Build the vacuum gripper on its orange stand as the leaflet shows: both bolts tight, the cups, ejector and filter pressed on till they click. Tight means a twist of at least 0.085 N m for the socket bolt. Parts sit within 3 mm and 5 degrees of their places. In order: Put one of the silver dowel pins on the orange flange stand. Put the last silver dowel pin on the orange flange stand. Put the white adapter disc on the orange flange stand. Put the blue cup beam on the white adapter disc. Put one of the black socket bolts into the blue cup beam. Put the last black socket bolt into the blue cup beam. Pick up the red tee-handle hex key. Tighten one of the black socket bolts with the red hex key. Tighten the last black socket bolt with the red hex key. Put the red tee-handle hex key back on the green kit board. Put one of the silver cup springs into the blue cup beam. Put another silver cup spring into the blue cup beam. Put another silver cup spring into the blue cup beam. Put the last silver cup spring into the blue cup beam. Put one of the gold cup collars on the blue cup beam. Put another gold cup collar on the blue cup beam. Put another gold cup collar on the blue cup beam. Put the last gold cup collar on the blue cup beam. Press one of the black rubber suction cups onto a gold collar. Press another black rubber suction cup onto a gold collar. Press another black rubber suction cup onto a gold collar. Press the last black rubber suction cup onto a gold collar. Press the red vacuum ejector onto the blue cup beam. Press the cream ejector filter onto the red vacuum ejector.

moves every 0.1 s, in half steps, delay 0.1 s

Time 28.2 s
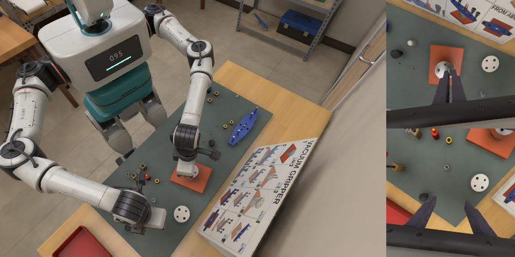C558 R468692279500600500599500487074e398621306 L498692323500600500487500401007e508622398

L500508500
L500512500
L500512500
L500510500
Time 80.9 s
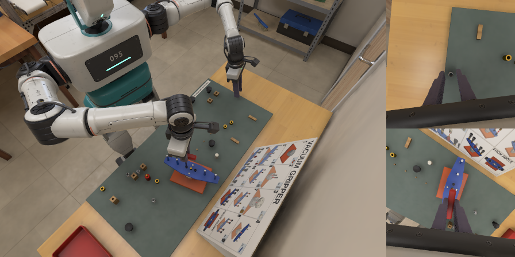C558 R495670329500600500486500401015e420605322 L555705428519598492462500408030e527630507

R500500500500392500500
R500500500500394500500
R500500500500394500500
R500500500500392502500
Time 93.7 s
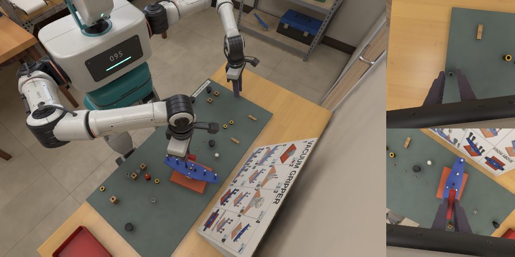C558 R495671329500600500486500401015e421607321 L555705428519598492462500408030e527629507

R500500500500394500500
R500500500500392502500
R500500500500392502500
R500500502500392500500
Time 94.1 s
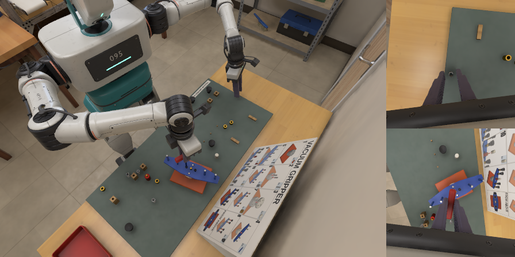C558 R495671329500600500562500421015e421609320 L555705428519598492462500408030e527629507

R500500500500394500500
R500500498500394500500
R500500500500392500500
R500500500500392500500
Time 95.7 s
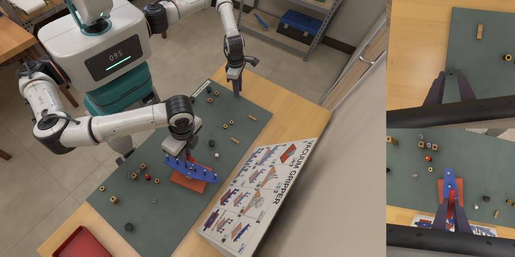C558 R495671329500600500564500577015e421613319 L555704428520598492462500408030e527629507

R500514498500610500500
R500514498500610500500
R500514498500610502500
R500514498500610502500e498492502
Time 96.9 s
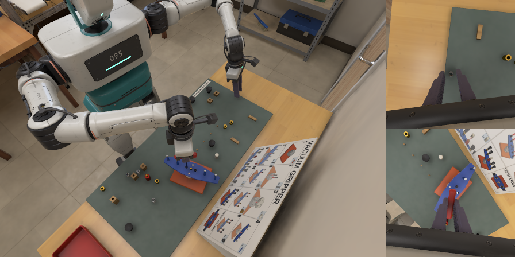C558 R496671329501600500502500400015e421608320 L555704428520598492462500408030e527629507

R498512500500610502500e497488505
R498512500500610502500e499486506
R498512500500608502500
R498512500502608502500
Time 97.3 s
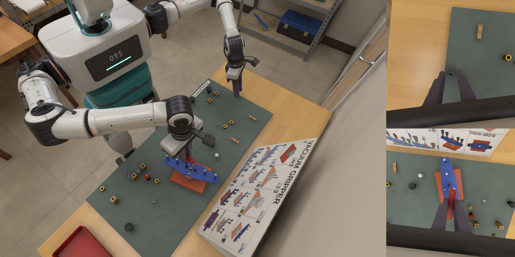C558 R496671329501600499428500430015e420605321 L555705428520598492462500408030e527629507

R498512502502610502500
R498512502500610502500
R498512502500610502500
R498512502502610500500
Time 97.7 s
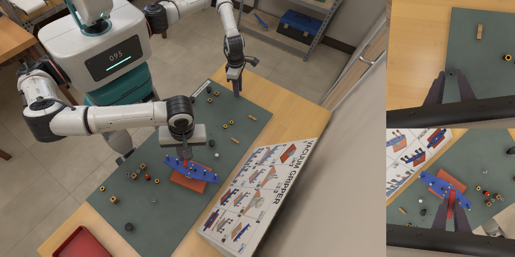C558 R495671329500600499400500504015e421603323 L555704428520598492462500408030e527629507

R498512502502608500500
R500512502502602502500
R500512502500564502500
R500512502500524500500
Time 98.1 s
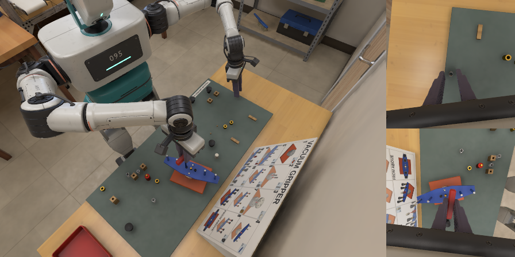C558 R495671329500600500432500574015e420600324 L555704428520598492462500408030e527629507

hold
hold
R500508500
R500504500
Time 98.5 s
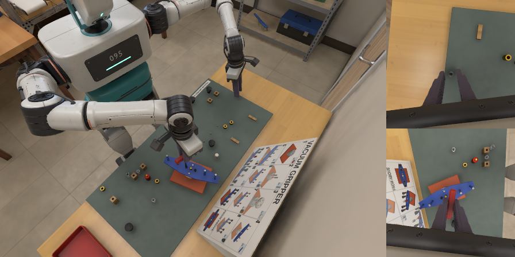C558 R495671329500600499440501580015e420600324 L555704428520598492462500408030e527629507

R500500500
R500498502502494500500
R500496502500456500500
R500498500500414500500
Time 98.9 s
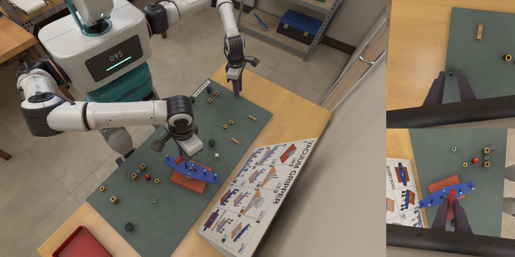C558 R495671329500600500435500576015e420600324 L555705428519598492462500408030e527629507

R500500500500396502500
R500500500500392500500
R500500500500392500500e499508496
R500500498500392500500
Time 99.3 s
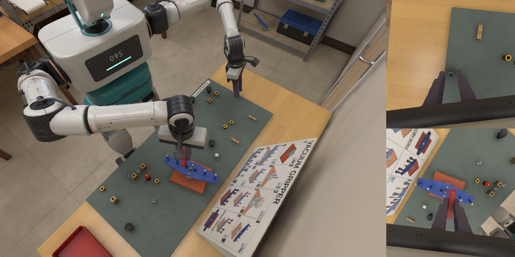C558 R495671329500600500400500508015e421603323 L555705428519598492462500408030e527629507

R500500500500392500500
R500500500500392500500
R500500500500392500500
R500500500500392500500
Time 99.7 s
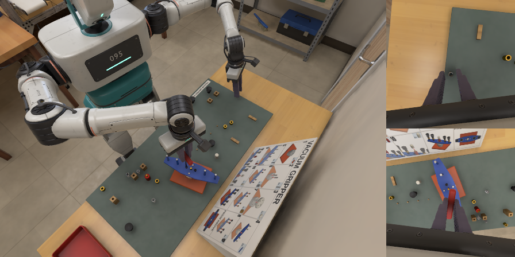C558 R495671329500600500426500433015e421605322 L555705428519598492462500408030e527629507

R500500500500392500500
R500500500500392500500
R500500500500392500500
R500502500500392500500
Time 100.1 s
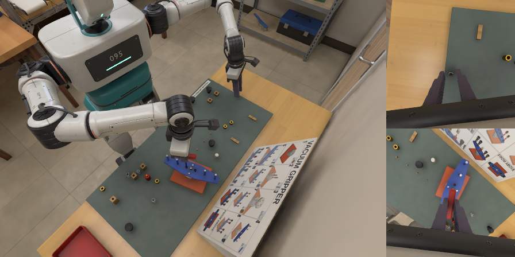C558 R495671329500600500498500400015e421608321 L555705428519598492462500408030e527629507

R500500500500390500500
R500500500500390502500
R500500500500392502500e502502502
R500500500500392500500
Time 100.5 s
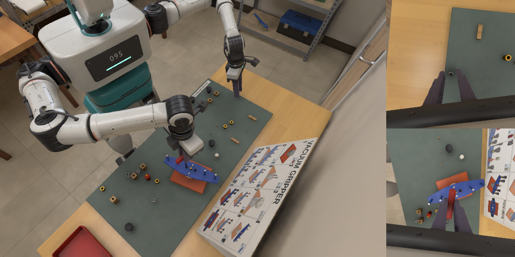C558 R495671329500600500572500431015e421610320 L555705428519598492462500408030e527629507

R500498500500392500500
R500500500500392500500
R500500502500392502500
R500502500500392502500
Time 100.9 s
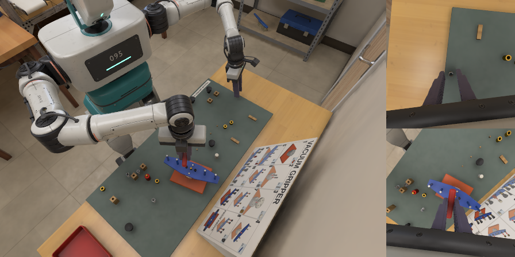C558 R495671329500600500600500505015e421611320 L555705428519598492462500408030e527629507

R500502500500392500500
R498502500500398500500
R498504500500436502500
R500508502500478502500
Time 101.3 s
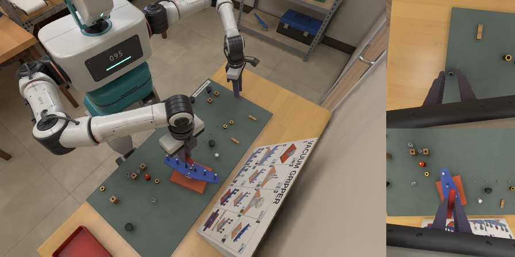C558 R495671329501600499569500573015e421613319 L555705428519598492462500408030e527629507

R500512502
R498516500502508502500
R498518500502544502500
R498518500502582502500
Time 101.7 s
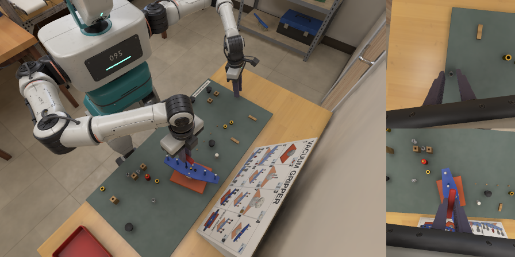C558 R495671329501600499570500571015e421613319 L555704428520598492462500408030e527629507

R498518502500600502500
R500518502502604502500
R500516500502604502500e498498500
R500516500502604502500e496494501
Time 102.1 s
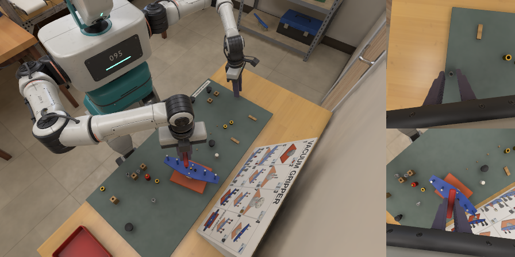C558 R495671329500600499600500506015e421613320 L555705428520598492462500408030e527629507

R498516502502604500500
R498516502500604500500
R500516502502604502500
R500516500502604502500
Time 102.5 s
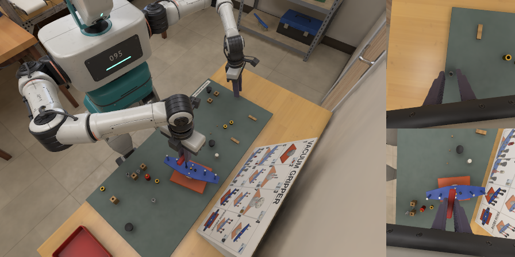C558 R495671329501600499576499435015e421610320 L555704428520598492462500408030e527629507

R500516500502604500500
R500516500502604500500
R500516500502604502500
R500516502500604502500
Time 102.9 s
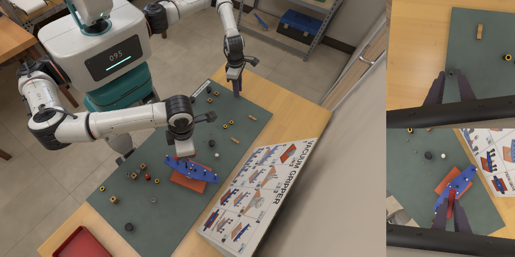C558 R495671329500600500510500400015e421609320 L555704428520598492462500408030e527629507

R500516502500604500500
R500516500500604500500e498490502
R500516500502604500500
R500516500502602502500
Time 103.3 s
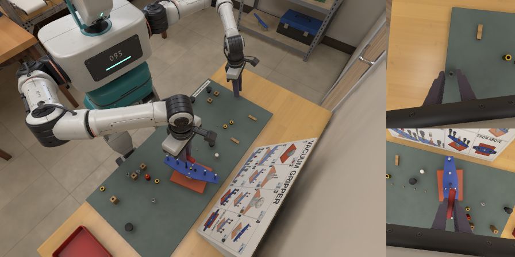C558 R495671329500600499438500422015e421607321 L555704428520598492462500408030e527629507

R500516500500590502500
R500516500500578502500
R500516500500572500500
R500516500500572500500
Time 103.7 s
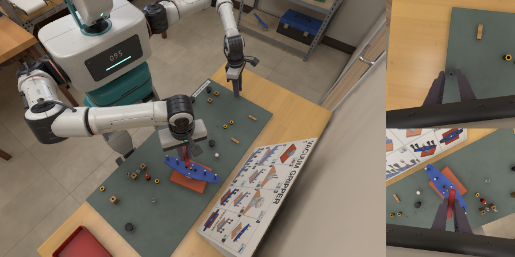C558 R495671329500600499403500474015e421605322 L555704428520598492462500408030e527629507

R500516500502572502500
R500516500502572502500
R498516500500572502500
R498516500500566502500
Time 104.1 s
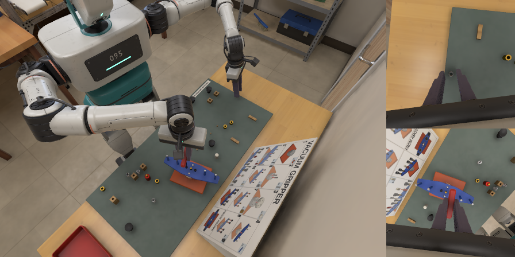C558 R496671329500600500403500526015e421603322 L555704428520598492462500408030e527629507

R498516500500542502500
hold
R500516500500504502500
hold
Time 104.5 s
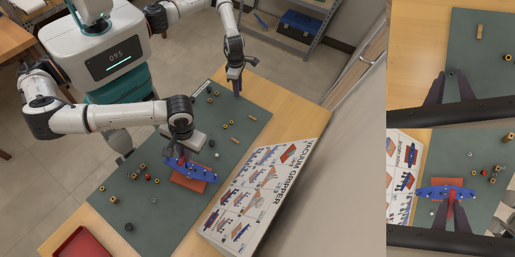C558 R495671329500600499413501549015e420602323 L555704428520598492462500408030e527629507

hold
R498512500
R498508500
R500504500
R500500500500494502500
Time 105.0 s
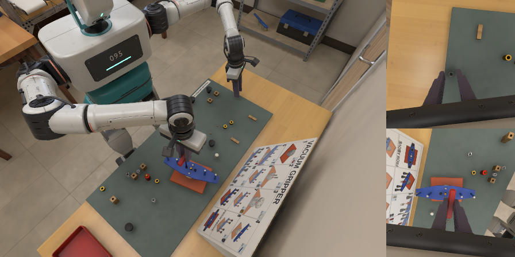C558 R495671329500600499413501549015e420602323 L555705428520598492462500408030e527629507

R498500500500456502500
R498500500500414500500
R498500500502396500500
R500500500500392502500
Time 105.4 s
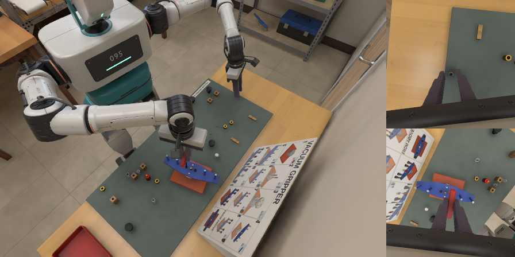C558 R495671329500600499402500518015e420603322 L555705428519598492462500408030e527629507

R500502500500392502500
R500502500500392500500
R500500500502392500500e497506497
R500500500500392500500
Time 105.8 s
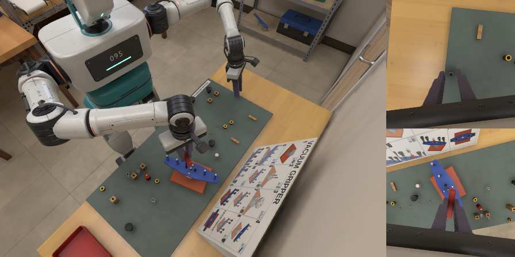C558 R495671329500600500420500440015e421606321 L555705428519598492462500408030e527629507

R500500500500392500500
R500500500500392500500
R500500500502392500500
R500502500502392500500
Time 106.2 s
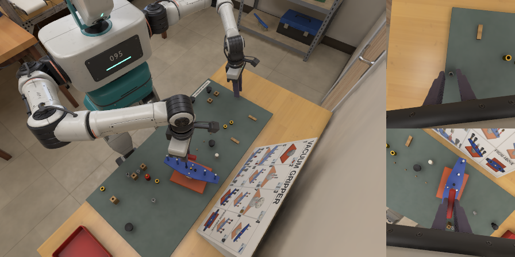C558 R495671329500600500489500401015e421608321 L555705428519598492462500408030e527629507

R500500500500392500500
R500500502500392500500
R500502500500392502500
R500502500500390502500
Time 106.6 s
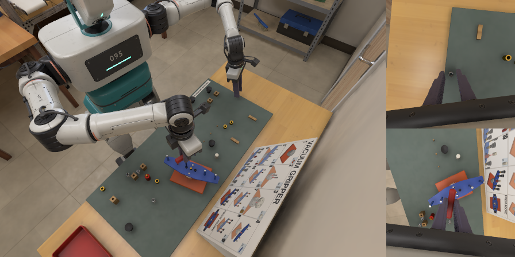C558 R495671329500600500565500424015e421610320 L555705428519598492462500408030e527629507

R500500502500390500500
R498500502500392500500
R500500500502392502500
R500502500502392502500
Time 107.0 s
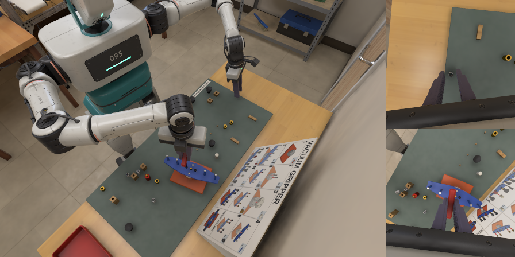C558 R495671329500600499600500496015e421612320 L555705428519598492462500408030e527629507

R500502500500392500500
R498500500500392500500
R498500500500392502500e498500500
R500502500500398502500
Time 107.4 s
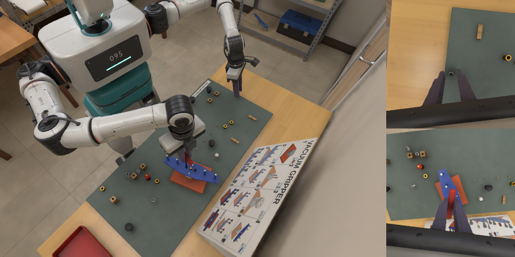C558 R495671329500600500571500570015e421614319 L555705428519598492462500408030e527629507

R500506500500436502500
R498510500500478500500
R498512500
R498516500500504502500
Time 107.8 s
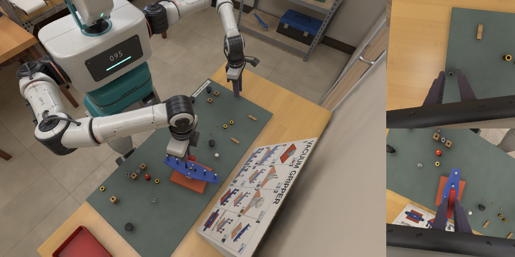C558 R495671329501600500530500595015e421614319 L555705428520598492462500408030e527629507

R500516500500520502500
R500516500502538502500
R498516500502548502500
R498516500500546502500
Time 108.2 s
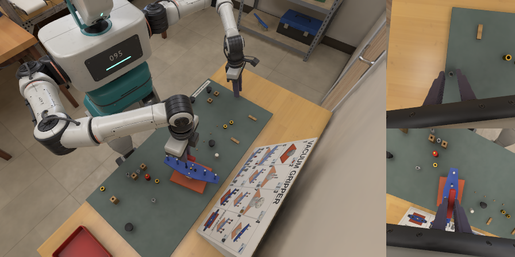C558 R495671329501600500542500591015e421614319 L555705428520598492462500408030e527629507

R498516500500530502500
hold
R500516500502506502500
hold
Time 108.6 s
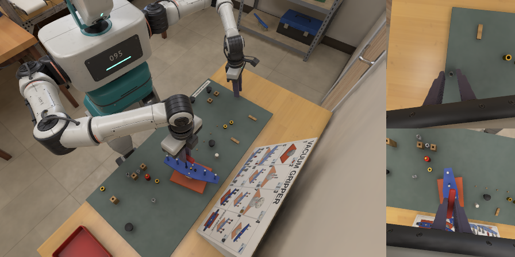C558 R495671329501600499559500580015e421614319 L555705428520598492462500408030e527629507

R500516500502502502500
R500512500502494502500
R500510500500486502500
hold
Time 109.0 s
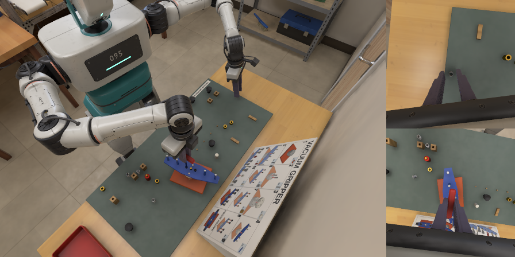C558 R495671329501600500558500581015e421614319 L555705428520598492462500408030e527629507

R500504500
hold
hold
R500496500500500500500
R500488500
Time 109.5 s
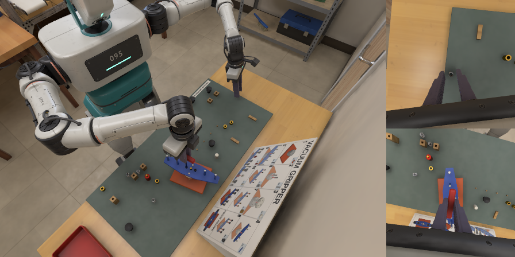C558 R496672329500600500554500584015e422614320 L555705428520598492462500408030e527629507

R500480500
R504478499500502500500
R517486492500516500500
R530494487500530500500
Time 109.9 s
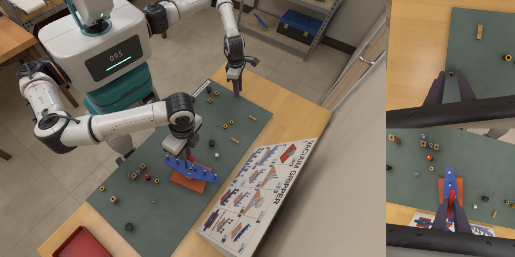C558 R496668329500600500554500584015e422613320 L555704428520598492462500408030e527629507

R538504485500536500500
R536510486500540500500
R523510491500552498500
R507502496498566498500
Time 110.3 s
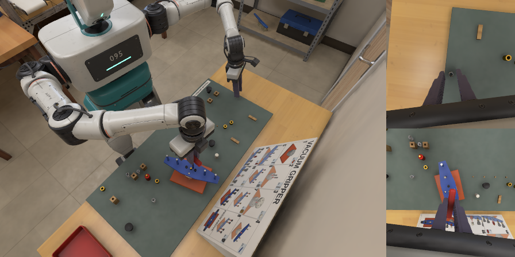C558 R503669326499600501574500567015e429613327 L555705428520598492462500408030e527629507

R500498498498574498500
R500498500500574500500
R500500500502574500500
R500502500500570500500
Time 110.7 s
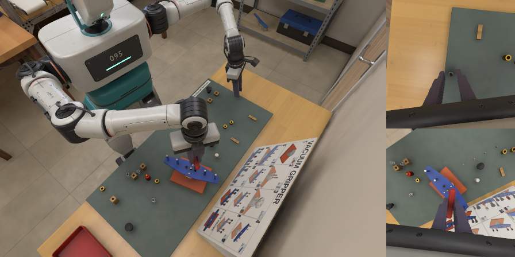C558 R504669325500600500598500520015e430613327 L555705428520598492462500408030e527629507

R500506500500544500500
R500510500
R500510500
R500510500500506500500
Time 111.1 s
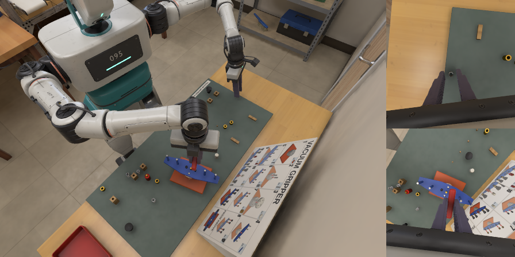C558 R504670325500600500599500487015e429613327 L555705428519598492462500408030e527629507

R500506500500544500500
R500506500500582500500
R500506500500600500500
R500506500500602500500
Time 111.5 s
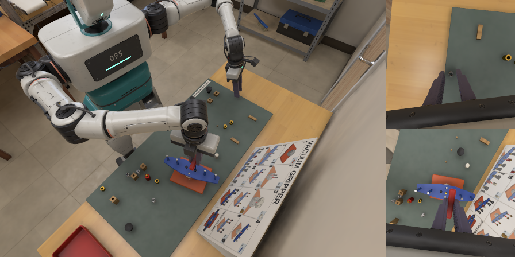C558 R504670325500600500590500457015e429613327 L555704428520598492462500408030e527629507

R500506500500604500500
R500506500500604500500e498492500
R500506500500604500500
R500506500500604500500
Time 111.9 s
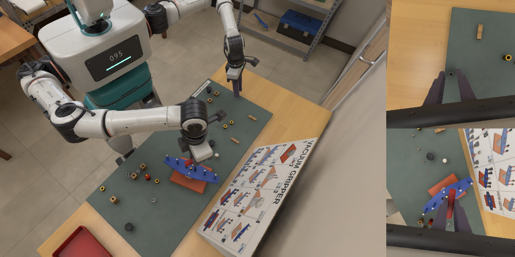C558 R504671325500600500534500406015e429612327 L555704428520598492462500408030e527629507

R502506500500604500500
R502506500500604500500
R500506500500604500500
R500506500500604500500
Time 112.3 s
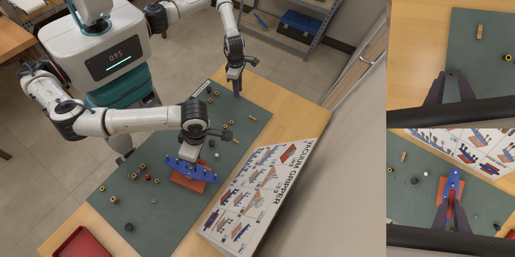C558 R504671325500600500458500409015e429611327 L555705428520598492462500408030e527629507

R500506500500604500500
R502506500500604500500
R502506500500604500500
R502506500500604500500
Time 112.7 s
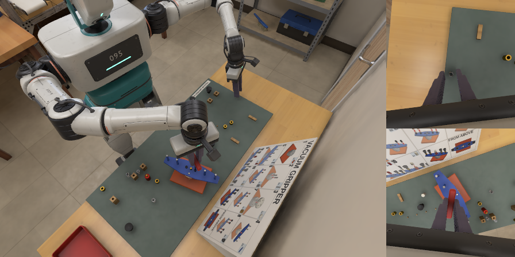C558 R504671325500600500406500466015e429610327 L555705428520598492462500408030e527629507

R500506500500604500500
R500506500498604500500
R500506500500602500500
R502506500500596500500
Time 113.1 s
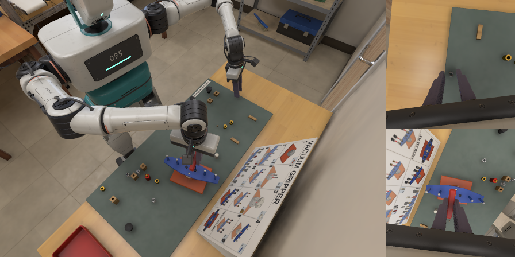C558 R504671326500600500409500542015e429608328 L555705428520598492462500408030e527629507

R502506500500560500500
R500506500500522500500
hold
hold
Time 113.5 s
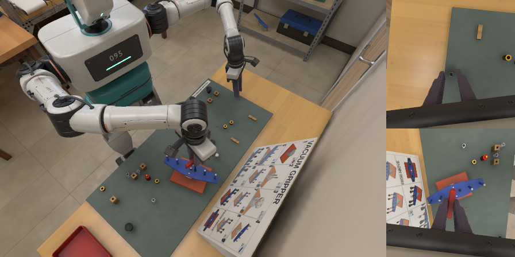C558 R504671326500600500437500578015e429607328 L555705428520598492462500408030e527629507

R500502500
R500498500
R500494500
R500490500500492500500
R500492500500454500500
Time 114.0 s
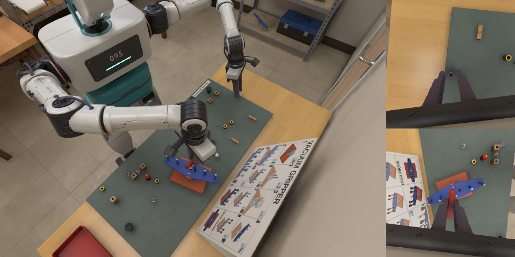C558 R504670326500600500437500578015e429607328 L555705428519598492462500408030e527629507

R502498500498416500500
R502502500500398500500
R500500500500394500500
R498500500500394500500
